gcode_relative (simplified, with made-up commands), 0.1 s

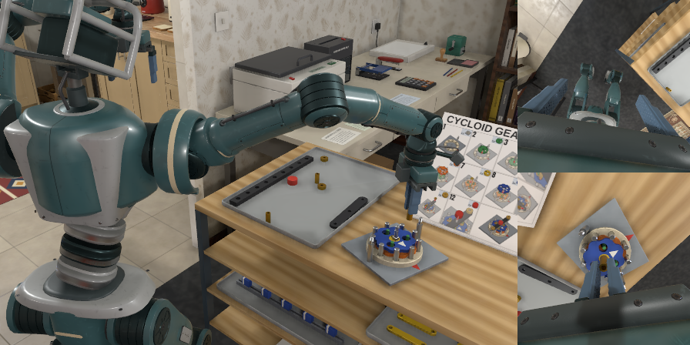R 198 -712 138, -1 1 -100, -94 -33 0, 12. L 351 28 372, 0 0 -100, 0 -100 0, 110. Base. Camera -868 -559 780, 86 17 -47, 19 -98 -1

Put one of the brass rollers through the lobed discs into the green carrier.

T1 G91 G1 X0.2 Y-0.3 Z-5.7 A0.0 B0.0 C0.0 S0.0
